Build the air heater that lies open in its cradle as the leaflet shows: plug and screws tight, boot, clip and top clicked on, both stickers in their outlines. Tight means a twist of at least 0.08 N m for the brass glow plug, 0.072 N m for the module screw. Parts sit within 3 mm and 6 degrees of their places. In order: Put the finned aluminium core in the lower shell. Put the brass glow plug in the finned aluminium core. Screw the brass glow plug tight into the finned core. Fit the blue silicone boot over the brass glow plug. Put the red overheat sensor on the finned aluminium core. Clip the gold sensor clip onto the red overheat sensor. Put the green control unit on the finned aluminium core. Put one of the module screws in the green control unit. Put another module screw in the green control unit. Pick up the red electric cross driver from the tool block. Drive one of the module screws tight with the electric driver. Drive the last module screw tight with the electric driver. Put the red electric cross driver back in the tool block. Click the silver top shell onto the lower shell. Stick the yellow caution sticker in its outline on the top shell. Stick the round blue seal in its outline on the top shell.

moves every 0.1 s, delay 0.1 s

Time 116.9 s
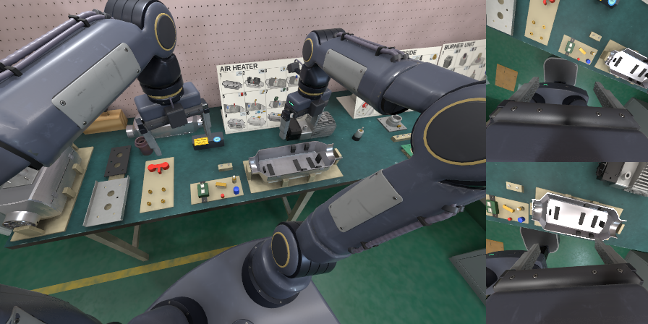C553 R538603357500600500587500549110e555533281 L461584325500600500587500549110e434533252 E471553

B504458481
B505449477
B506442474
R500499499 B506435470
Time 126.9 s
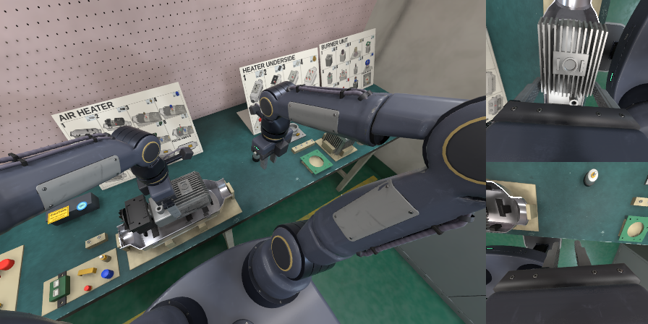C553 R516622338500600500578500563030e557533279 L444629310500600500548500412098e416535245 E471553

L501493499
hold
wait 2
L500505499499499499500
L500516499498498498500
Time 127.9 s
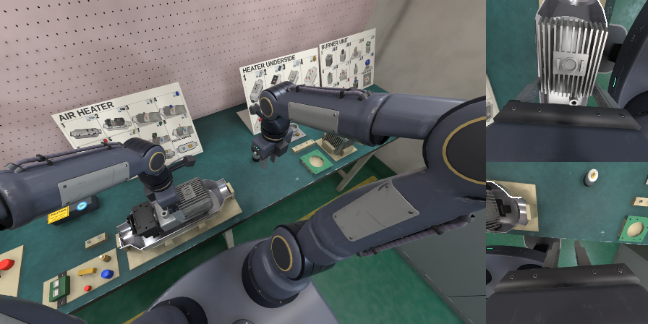C553 R516622338500600500578500563030e557533279 L444639310502600498549497413098e416537251 E471553

L500510499
L501507499
L500505499
L501504499
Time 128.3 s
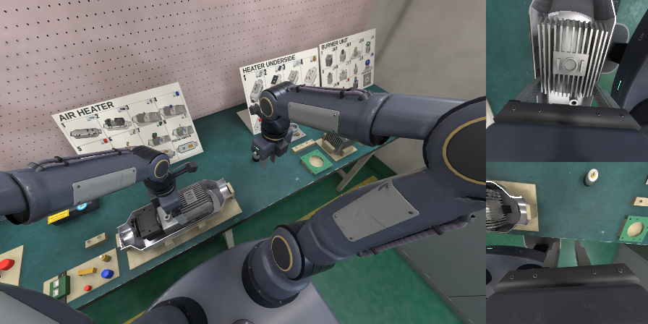C553 R516622338500600500578500563030e558533279 L444645310502600497549496413098e416539256 E471553

L501502499
hold
hold
hold
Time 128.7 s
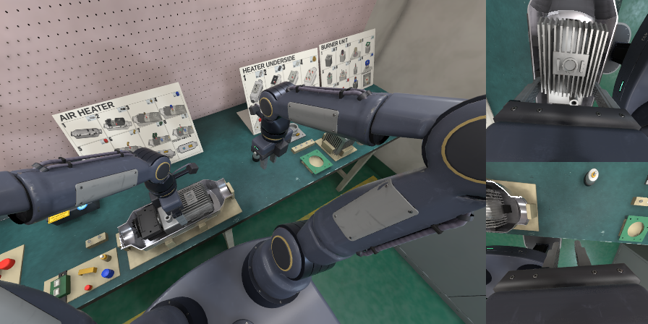C553 R515622338500600500578500563030e557533279 L444646311501600498549498413098e416539257 E471553

L501492500
L501483500
L501475500
L501471499
L500470499
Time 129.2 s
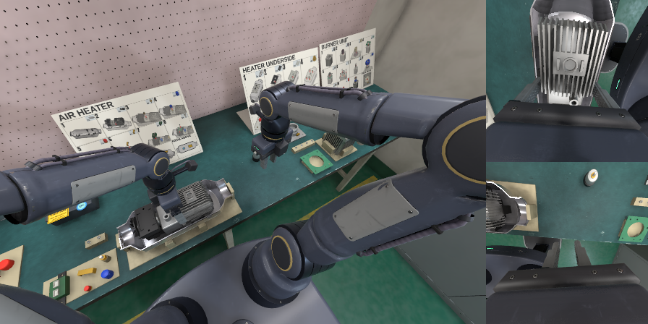C553 R516622338500600500578500563030e558533279 L444643310502600496549496413098e416538254 E471553

L500471498
L500471499
L500474499
L500481499
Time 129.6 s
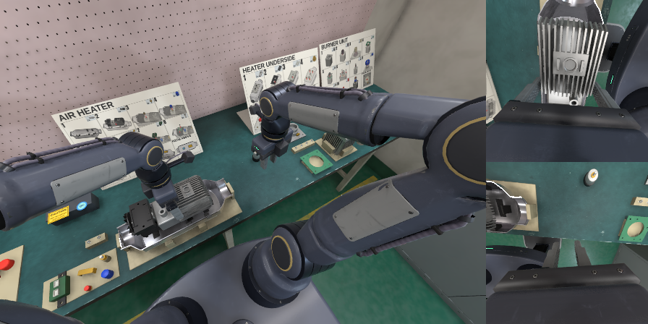C553 R516622338500600500578500563030e557533279 L444633310502600497550496413098e416536249 E471553

hold
hold
hold
hold
L501504499
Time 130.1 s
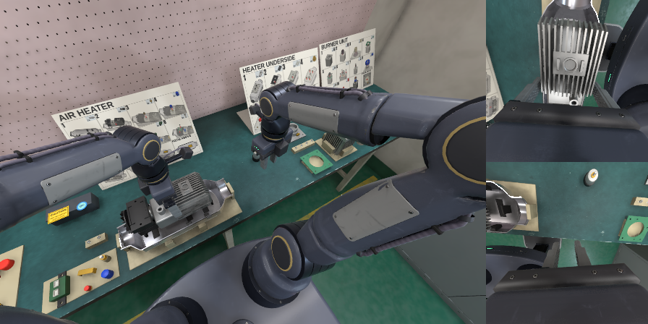C553 R516622338500600500578500563030e557533279 L444630310502600497550496413098e416536247 E471553

L501514499499500499500
L501520499
L500517500
L501514499
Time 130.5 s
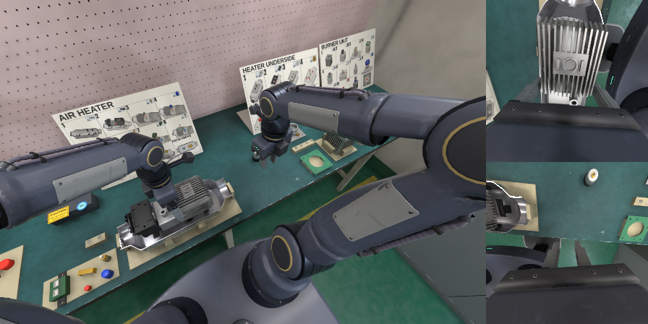C553 R516622338500600500578500563030e557533279 L444636310503600496549495413098e415537251 E471553

L500510499
L500509498
L501506499
L502505499
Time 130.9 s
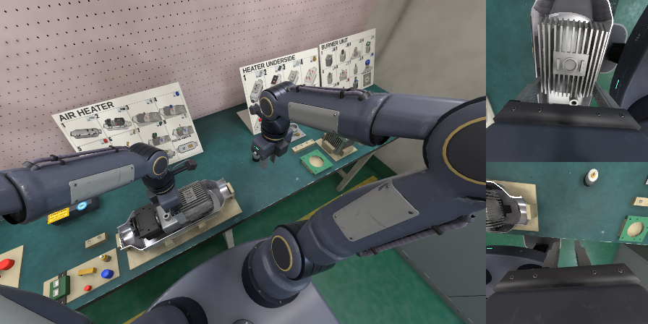C553 R516622338500600500578500563030e558533279 L444644310502600496549495413098e416539256 E471553

L502504499
L502501499
hold
L502501500
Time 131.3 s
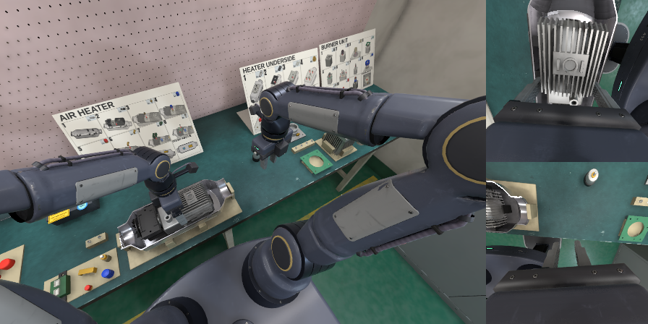C553 R516622338500600500578500563030e557533279 L444646311502600497549496413098e416539257 E471553

hold
L502500500
L502493500
L502484500
L502475500
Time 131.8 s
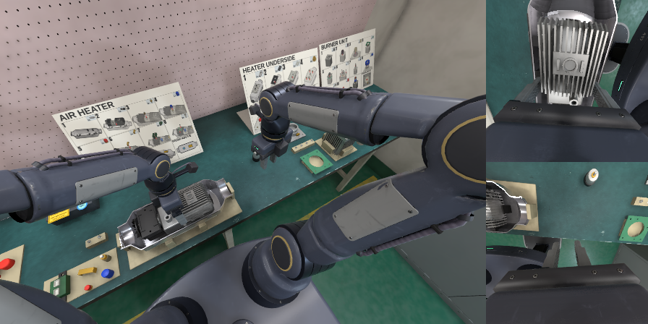C553 R516622338500600500578500563030e557533279 L444646310502600496549496413098e416539257 E471553

L502470499
L501470499
L500471498
L500471499
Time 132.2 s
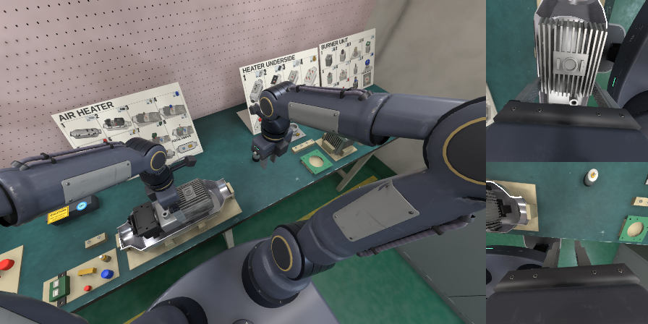C553 R516622338500600500578500563030e557533279 L444638310502600496549495413098e415537252 E471553

L501474499
L500481500
L500489499
hold
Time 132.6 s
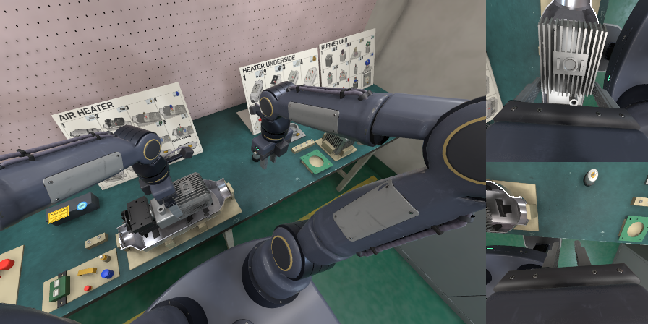C553 R516622338500600500578500563030e557533279 L444630310502600496549495413098e416536248 E471553

L500494499
L500496499
L500505499500499500500
L500514498
L499518499
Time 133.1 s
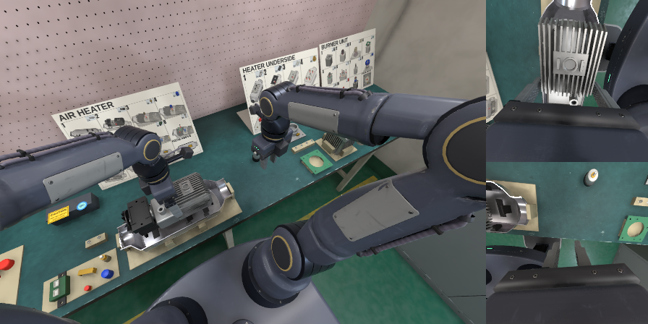C553 R516622338500600500578500563030e557533279 L444631310502600496550495413098e416536249 E471553

L499516499
L500514499
L501511499
L501509499
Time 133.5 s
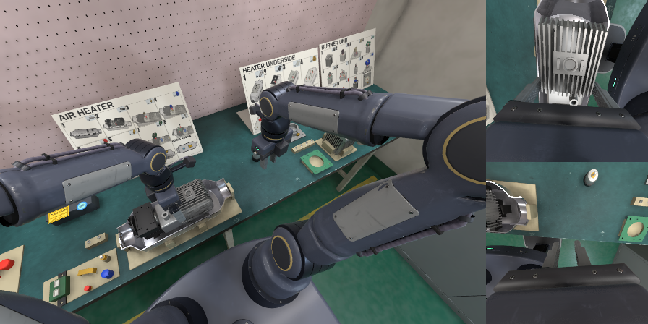C553 R516622338500600500578500563030e557533279 L444641310502600496550495414098e415538254 E471553

L500507498
L501506499
L501505499499499500500
hold
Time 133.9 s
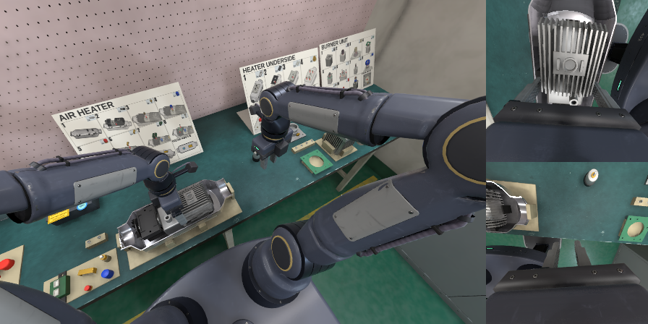C553 R516622338500600500578500563030e558533279 L444646310502600496549496413098e416539257 E471553

L501503499499499500500
hold
hold
L501494499
L501486499
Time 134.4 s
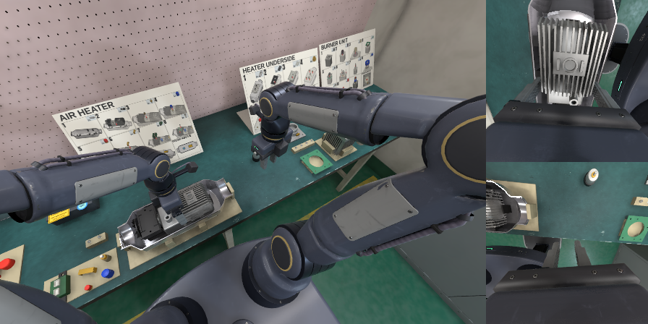C553 R515622338500600500578500563030e557533279 L444646311502600496549496413098e416539257 E471553

L501477499
L501470499
L501469499
L500470499
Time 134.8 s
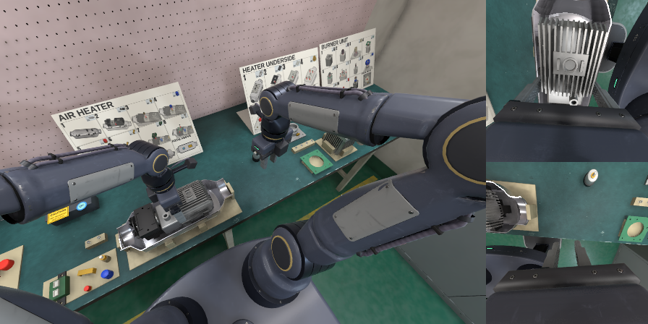C553 R516622338500600500578500563030e557533278 L444640310502600495550495414098e416538254 E471553

L500472500
L500475499
L500482499
L500489499
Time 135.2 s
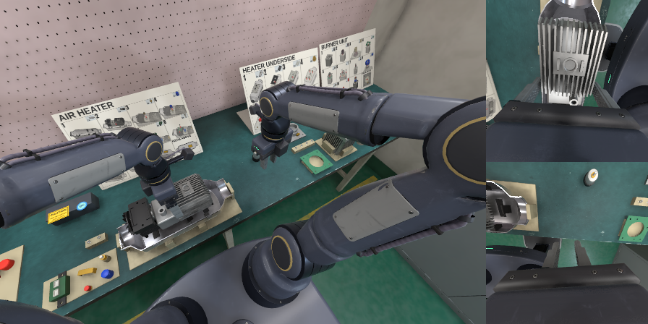C553 R516622338500600500578500563030e557533279 L444631310502600495550495414098e416536249 E471553

hold
hold
hold
L500503499503500500500
L500513499505501501500
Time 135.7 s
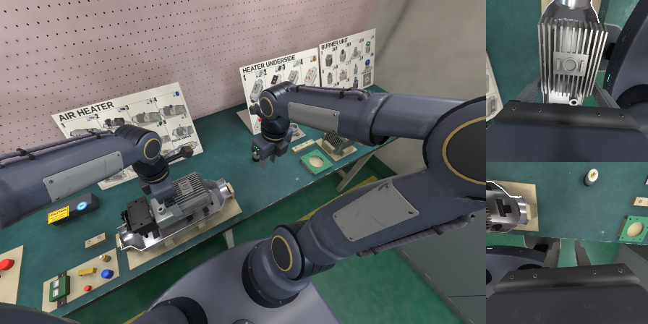C553 R516622338500600500578500563030e557533279 L444630310502600495550495414098e416536248 E471553

L500517498
L500516498501500500500
L500512499
L500510499
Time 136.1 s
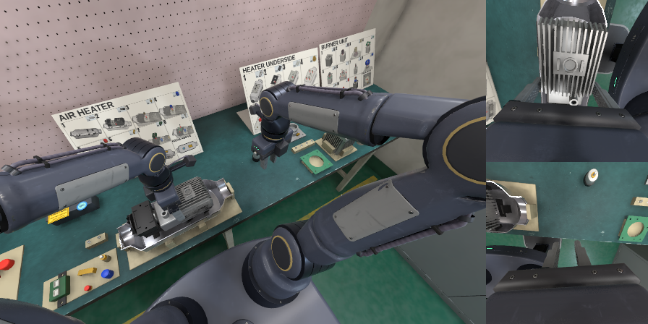C553 R516622338500600500578500563030e557533279 L444638310501600500550499413098e416537251 E471553

L500507499
L500505499
L501505499
L502504500
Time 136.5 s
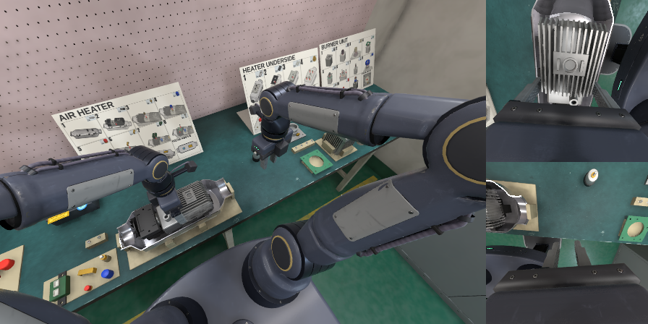C553 R516622338500600500578500563030e558533279 L444644310501600500550499413098e416538254 E471553

L501500500
hold
hold
hold
